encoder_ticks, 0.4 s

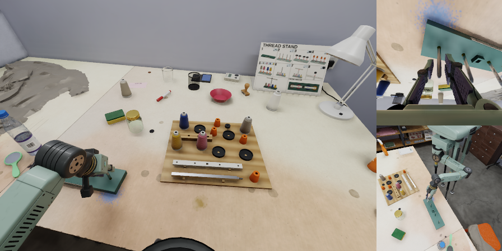R joints -105 81 83 132 104 76 154, 612 230 827, 46 0 -89, 0 100 1, 26. Torso joints 610. Base. Camera 239 -12 1346, 73 -11 -67, -15 -99 0
850,2971,2994,3552,3236,2916,3798,26,610,0,0,2048

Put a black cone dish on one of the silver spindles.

897,3062,2868,3534,3122,2979,3710,66,610,0,0,2048
